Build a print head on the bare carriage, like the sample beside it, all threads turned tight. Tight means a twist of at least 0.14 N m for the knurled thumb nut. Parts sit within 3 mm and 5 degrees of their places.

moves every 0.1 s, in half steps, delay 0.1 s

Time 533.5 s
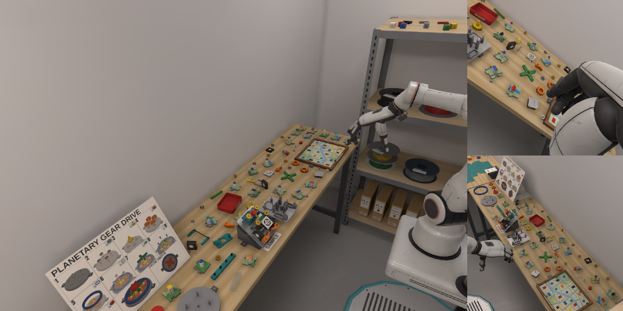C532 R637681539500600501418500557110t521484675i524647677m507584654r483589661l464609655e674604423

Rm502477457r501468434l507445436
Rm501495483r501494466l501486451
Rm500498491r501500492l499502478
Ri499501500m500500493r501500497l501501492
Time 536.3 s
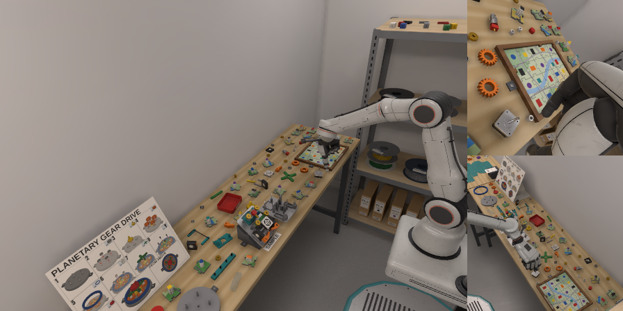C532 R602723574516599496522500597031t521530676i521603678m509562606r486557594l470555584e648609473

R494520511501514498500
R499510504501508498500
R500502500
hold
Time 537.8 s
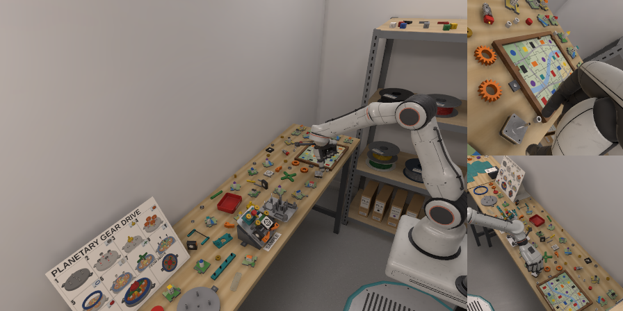C532 R601733577517598495528500596031t521530676i521603678m509562606r486557594l470555584e642615480

R501554498
R501536498
R503514499
R503502499
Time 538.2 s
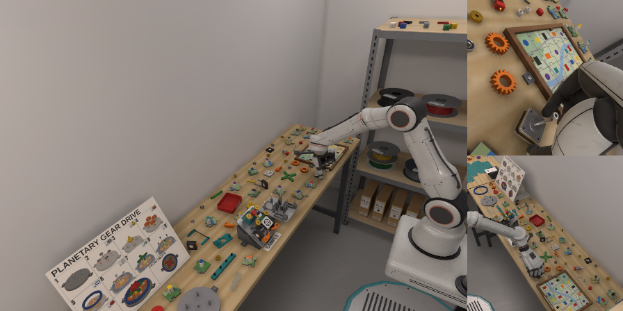C532 R600743577517598495528500596031t521530676i521603678m509562606r486557594l470555584e639617484

hold
R501498498
Rt500502500i500498500
Rt500504500i500496500
hold
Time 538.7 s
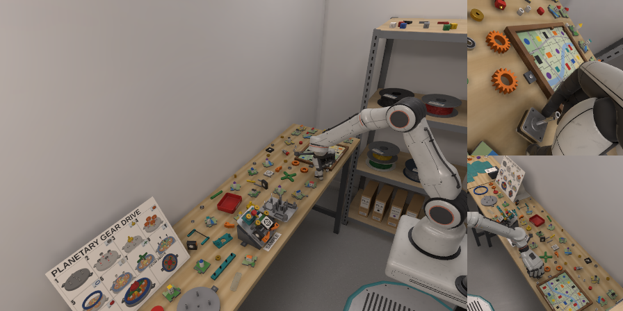C532 R600743577516599495528500596028t522532676i522602678m509562605r486557594l470555584e639617484

Rt500504500i500496500
Ri500496500
Rt500503500i500496500
Rt500503500i500496500
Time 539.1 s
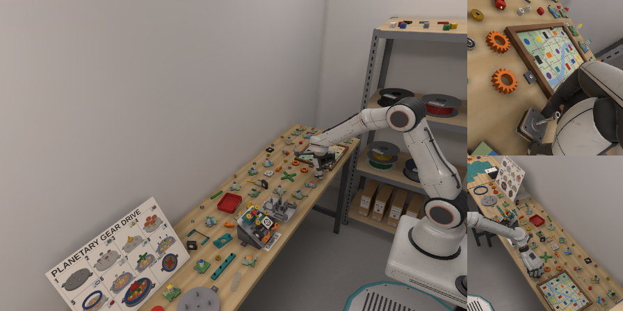C532 R600743577516599495528500596022t522536676i522597678m509562605r486557594l470555584e639617484

Ri500499500
Rt500506499i500492498m500500499r500500498l500500499
Rt501515497i502483496m500500495r500500496l500500497
Rt502523494i503476493r500500496l501501496
Rm500500495r500500496l501501496
Rt502525493i503477493m500500495r500500496l501501496
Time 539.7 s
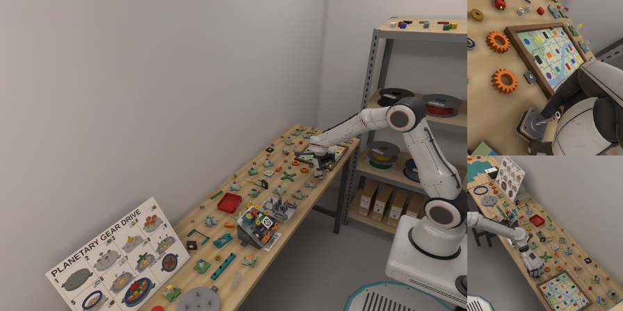C532 R600743577516599495528500596019t522537676i522595678m509562600r486557590l470556580e639617484

Rr500500496
Rm500500496r500501496l500501497
Rm500500496r500501496l500501497
hold
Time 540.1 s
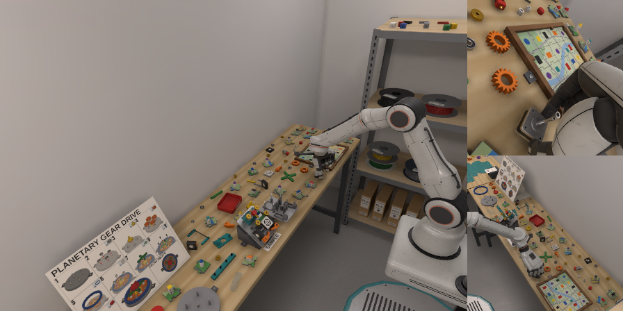C532 R600743577516599495528500596019t522538676i522595678m509562595r486558584l470557576e639617484

R503492499m500500496r499501496l500501497
R503484499
R501476498m500501497r499501497l500501498
R500472500m500502498r500502498l500501498
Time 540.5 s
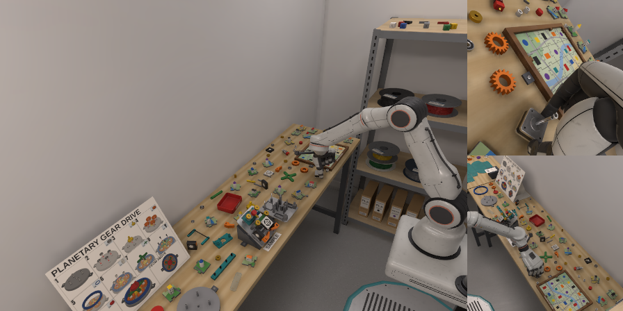C532 R601741577516599495528500596019t522538676i522595678m509562591r486558581l469558573e640616483

R500470500
R503472499
R501482498
hold
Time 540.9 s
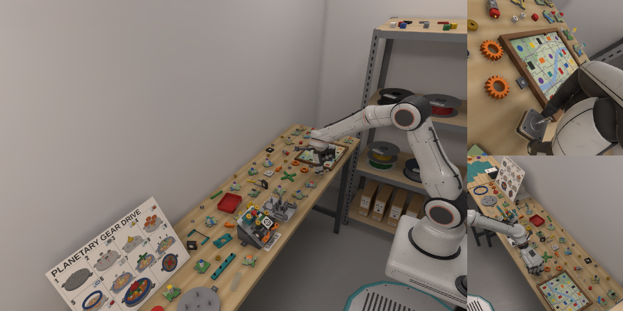C532 R600736577516599495528500596020t522538676i522595678m509564589r486560579l469559572e642615481

hold
hold
R484480485
R462462471
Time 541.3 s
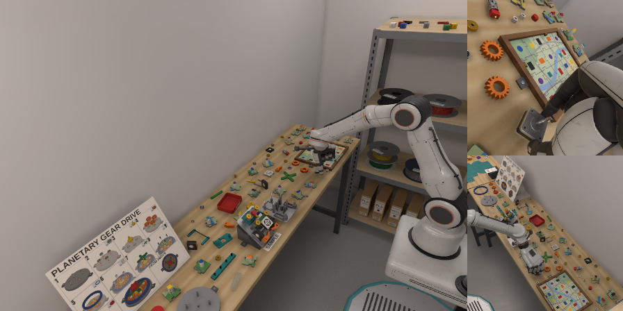C532 R599735576516599495528500596020t522538676i522595678m509564589r486560579l469559572e642615480

R433454451
R413460435
R403464427
R404466426
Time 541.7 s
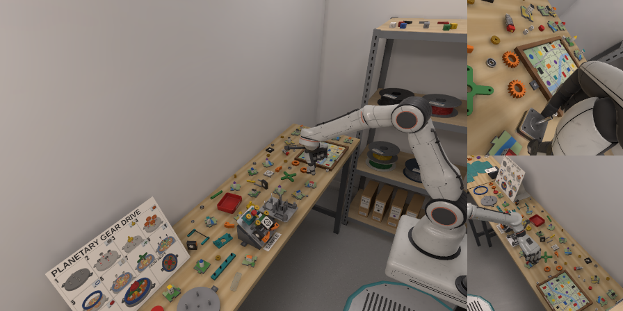C532 R581726563516599496528499596020t522538676i522595678m509564589r486560579l469559572e637614474

R404468426499508502500
R406470426499516502500
R405472424499520504500
R405474422500524506500
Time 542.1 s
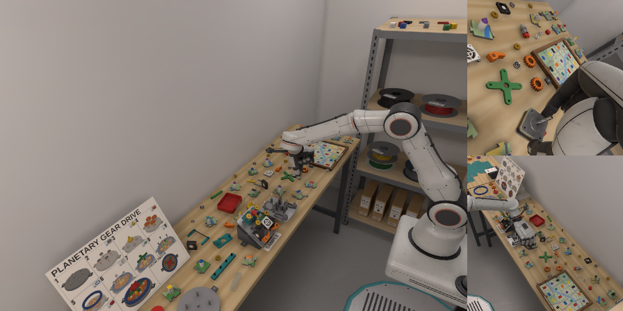C532 R560719547515599495538499593020t522538676i522595678m509564589r486560579l469559572e627618470

R405476422500528506500
R405482422500528504500
R404494421500526504500
R409510423500522504500
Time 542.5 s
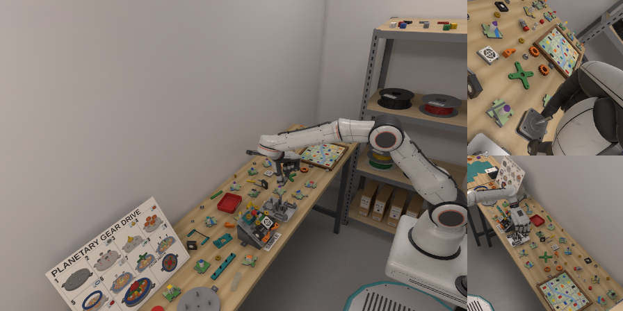C532 R539716529510599494556499583020t522538676i522595678m509564589r486560579l469559572e613628467

R430544437499514504500
R452572456
R478576479
R494560493
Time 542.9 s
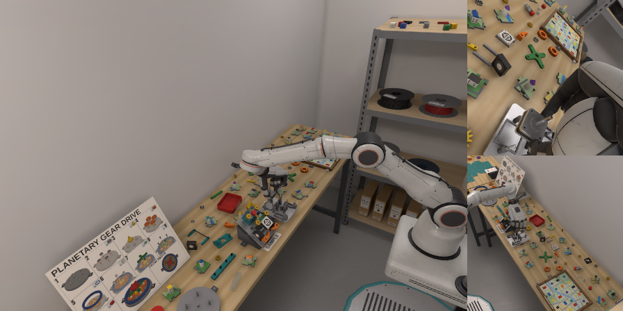C532 R527729519509599494561499579020t522538676i522595678m509564589r486560579l469559572e602640465

R502532501499500502500
hold
R503496503
hold
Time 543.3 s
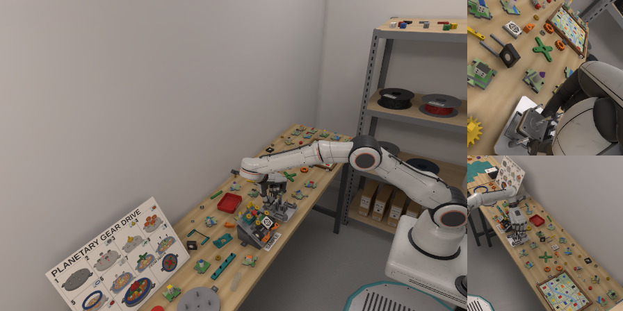C532 R527733519509599494561500579020t522538676i522595678m509564589r486560579l469559572e601641465

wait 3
R504496501
hold
hold
R502498501
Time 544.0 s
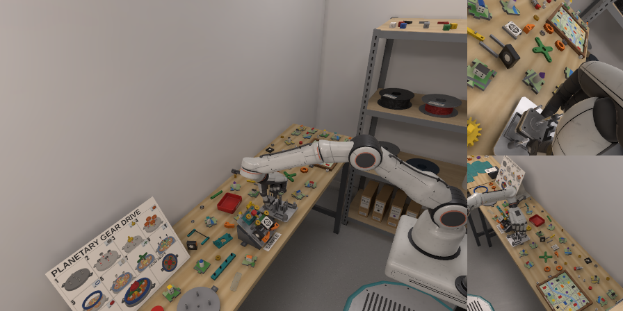C532 R527733519508599493561500579020t522538676i522595678m509564589r486560579l469559572e601641466

hold
R504508501
R504526500501498503500
R504530500
hold
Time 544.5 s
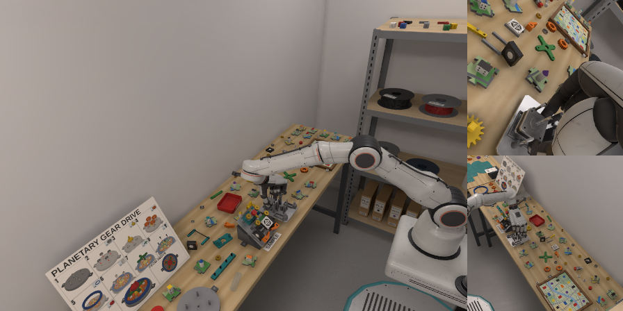C532 R527738519508600494560500580020t522538676i522595678m509564589r486560579l469559572e601642466

R502498501
hold
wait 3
R502500501499500502500
Rt501524493r499501500
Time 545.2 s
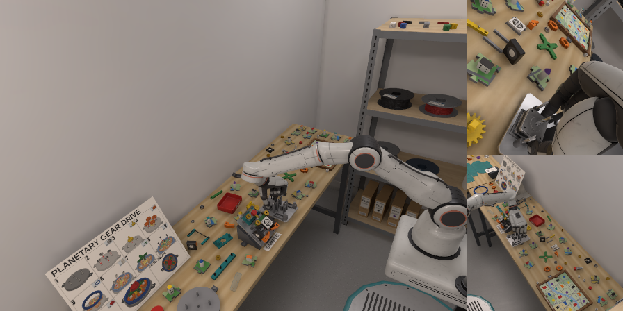C532 R527738519507600494560500580020t522538676i522595678m509564589r486560579l469559572e601642466

R504502500
R504504500
R502504501
R502502501
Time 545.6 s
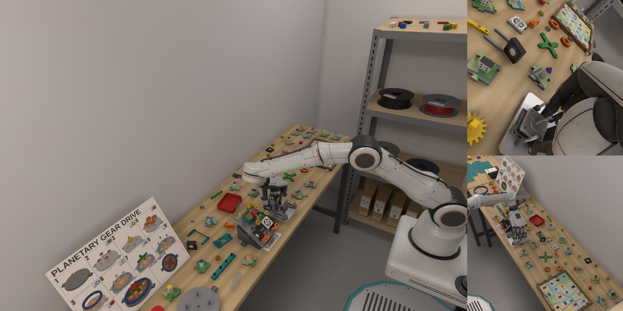C532 R527740519507600494560501580020t521538676i522595678m509564589r485561580l469559572e601642466

R503500499
R504500500
hold
hold
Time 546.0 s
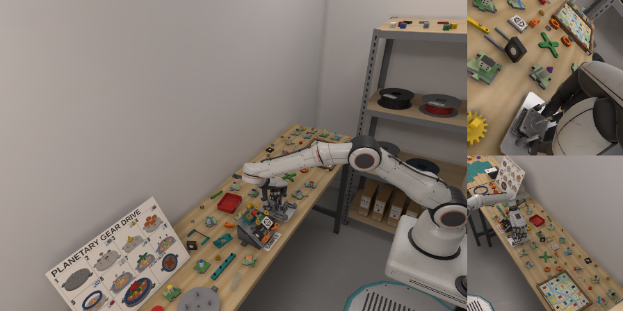C532 R527740519507600494560501580020t521538676i522595678m509564589r485561580l469559572e601642466

Rt501518496i502482496
Rt500506499i501494499
Rt500499500i500501500
Rt500499500i500501500
Rt500499500i500502500
Rt500498500i500502500
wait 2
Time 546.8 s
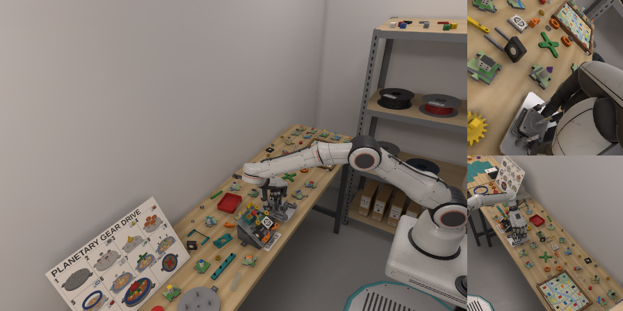C532 R527740519507600494560501580026t521534676i521599678m509564589r485561580l469559572e601642466

R502498501
R502490501r501500500l499500500
R502478501
R502458501t500499500m500499503r501499502l500499502
R502444501500496500500i500501500m500499508r500499505l501499504
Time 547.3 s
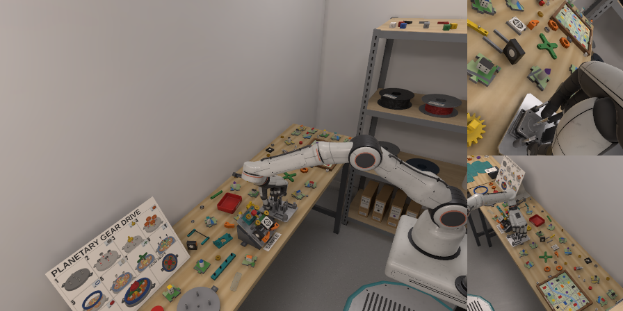C532 R527736519507600494560501580026t521534676i521599678m509563590r486560580l468559572e602640465

R500430500500482500500m500499508r499498505l502497508
R498428499500466500500t500499500i500501500m500500509r499498509l501499505
R496444499500452500500i500501500m500502505
R499470497500444500500m500500503r500501505l501500502
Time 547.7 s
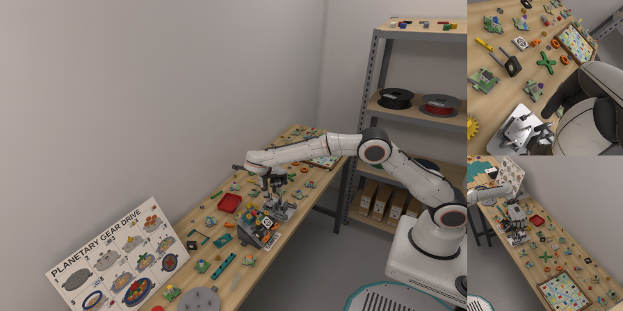C532 R526722519508600495539501592027t521533676i521600678m509563600r486558589l469557579e609631462

R503482497500442500500m500500503r500500503l501500502
R505484498499444502500r500500503l501500502
R506484500499454502500m499500503l500500502
R507484503501464503500r500499502l500500502
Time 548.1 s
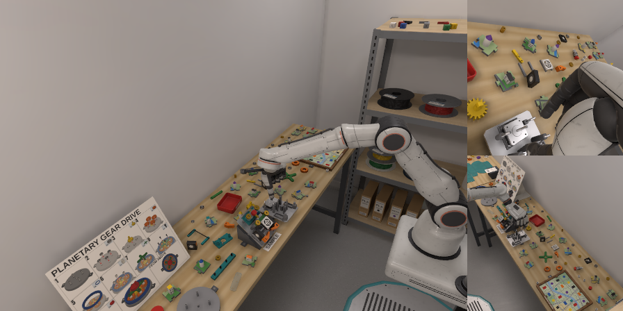C532 R527718519510599499499501600028t521533676i521601678m509563603r486558593l469557581e620620459

R506490502501482503500m500499502r500499501l500500502
Rl501499502
R502500501500500500500
hold
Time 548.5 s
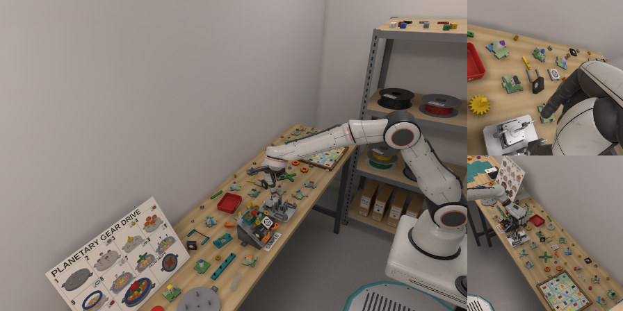C532 R527718519510600500490501600027t521533676i522601678m509561605r486557594l470556584e623618459

hold
B501500500
B508500499
B520501497
B534501495
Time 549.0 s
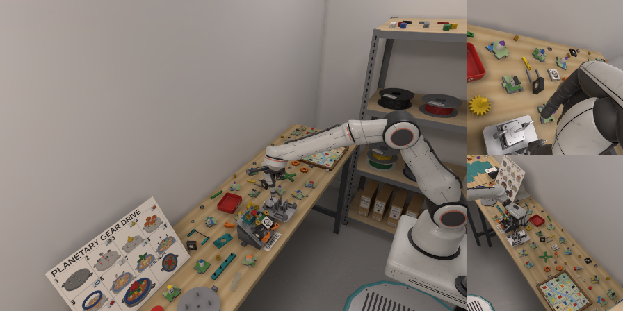C532 R526717520509600501491500600027t521533676i522601678m509561605r486557594l470556584e620618461

B546501494
B554501493
B558501492
B559502492
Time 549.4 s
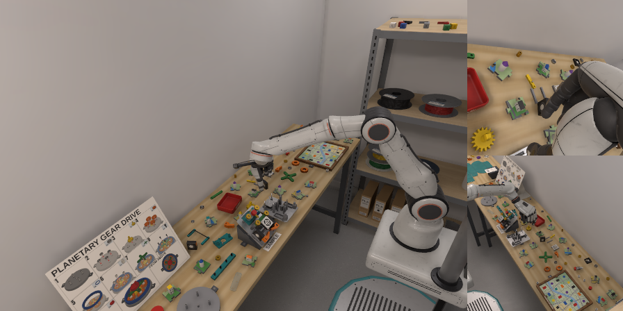C532 R510718535510600500493500600027t521533676i522601678m509561605r486557594l470556584e601618475

B555502493
B549501493
R505496498 B539500495
B526501496
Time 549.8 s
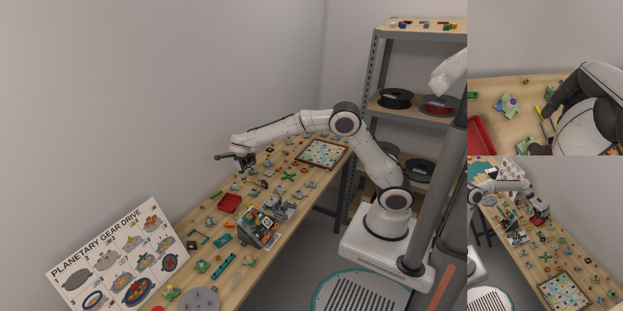C532 R492718552510599500495501600027t521533676i522601678m509561605r486557594l470556584e584618489

B511501498
hold
hold
hold
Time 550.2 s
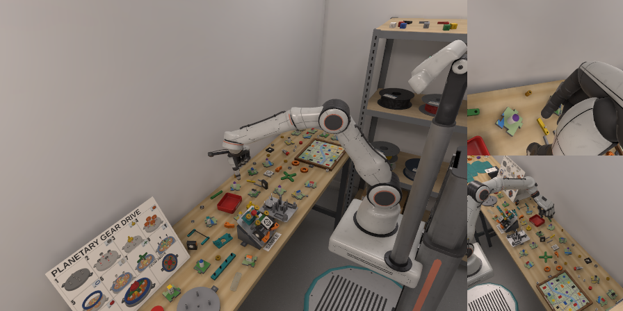C532 R489717555510600500496501600027t521533676i522601678m509561605r486557594l470556584e582618491

hold
hold
hold
hold
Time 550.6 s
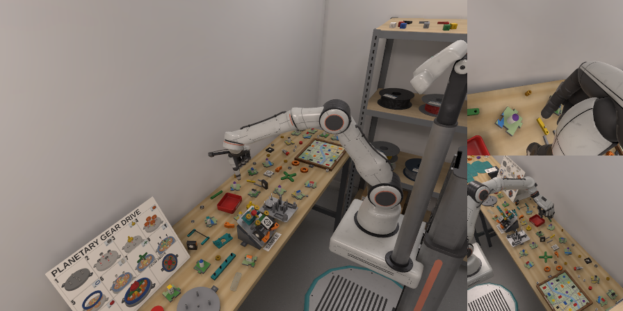C532 R489717555510600500496501600027t521533676i522601678m509561605r486557594l470556584e582618491

R504510523500500504500t500504500i500496500
R508522548499500508500t500509500i500490500
R511536573498500516500t500511500i500488500
R512544588500500523500t500505499i500495499m500500499r500500499
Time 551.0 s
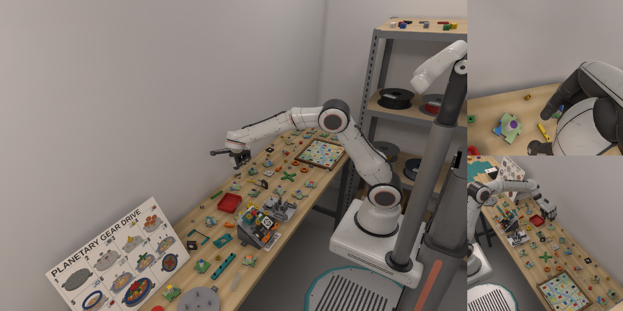C532 R489722565504600499495501600015t521540676i522593678m509561605r486557594l470556584e582619495

R509546591501500526500t500499500i500499500m499500500
R501542584502500524500t500502500i500498500
R496532567500502522500t501507499i501492499m500500499r500500498l500500499
R494524549502502518500t500500501i499499500m500500501r500500501l500500501
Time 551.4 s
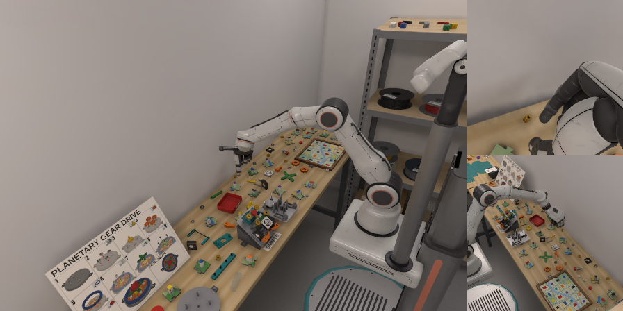C532 R488732582487599498495501600010t521544676i522588678m509561605r486557593l470556584e582621503

R497512526502500511500t500501500i500499500r500500501l500500501
Rt501508498i501492498m500500498r500501498l501500498
R502496501t500501500i500501500m500501500r500501500l501500500
hold
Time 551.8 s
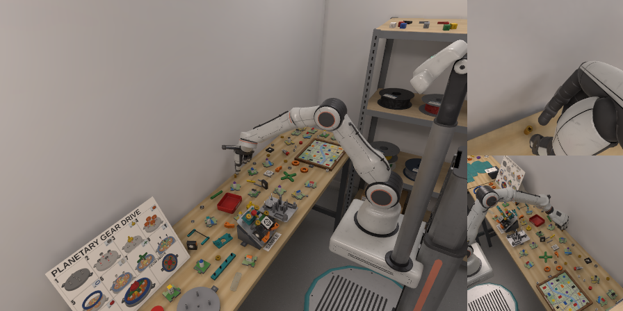C532 R487734586483598499495500600001t522549675i523583677m509562604r486557592l470556583e582622505

R500500500m500500502r500500502
R494512504
R489524511t500499500
R489534513
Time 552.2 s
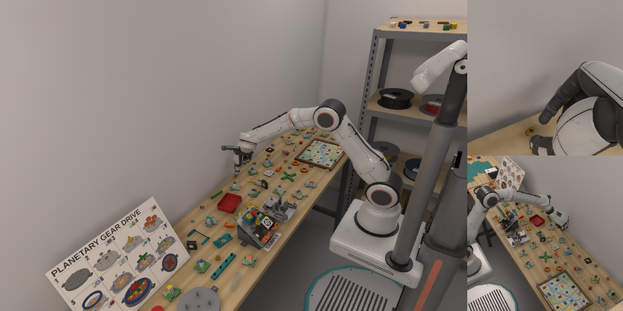C532 R486737587483598499495500600009t521545676i522588678m509562606r486557594l470556585e580624506

R490538509
R496532505
R500522500
R503510499
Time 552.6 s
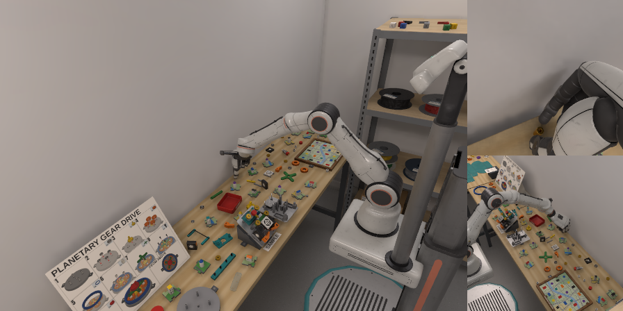C532 R484744589483598499495500600009t521545676i522588678m509562606r486557594l470556585e577628508

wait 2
Rt500502500i500499500
Rt500504500i500497500
hold
Rt500504500i500497500
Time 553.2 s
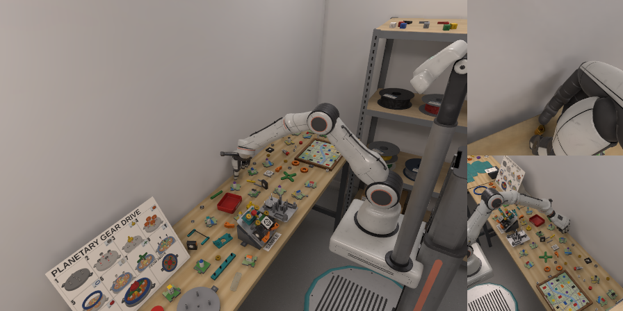C532 R484744588483598499495500600006t522547676i522586678m509562606r486557594l470556585e577628508

Rt500504500i500497500
Rt500504500i500497500
Rt499504500i500497500
Rt499504500i500496500
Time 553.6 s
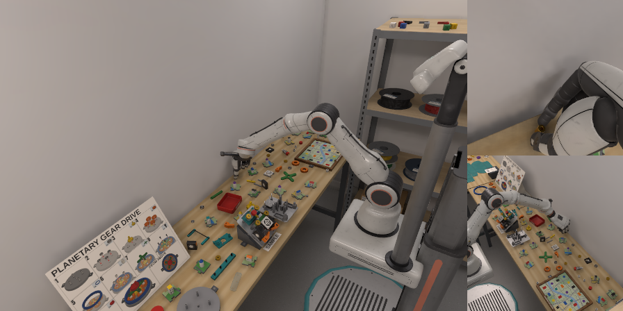C532 R484744588483598499495500600001t522550677i522583678m509562606r486557594l470556585e577628508

Rt500501500i500501500
Rt500504499i500497499m500500498r500500499l500500499
Rt501508497i501493497m500499495r500500496l500500496
Rt501509497i502491497l501500496
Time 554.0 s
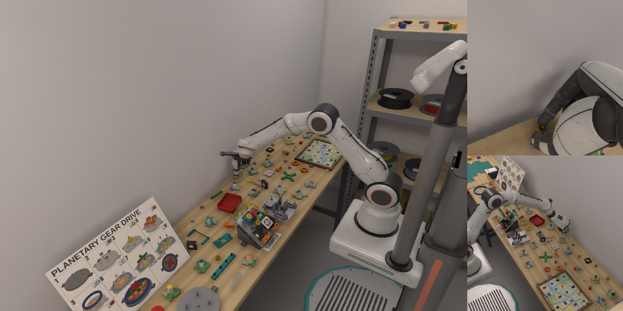C532 R484744588483598499495500600000t521552677i523582678m509562604r486557593l470556583e577628508

Rm500500495r500500496l501501496
Rt501509497i501492498m500500495r500500496l501501496
Rr500500496
R503492499m500500496r500501496l500501497
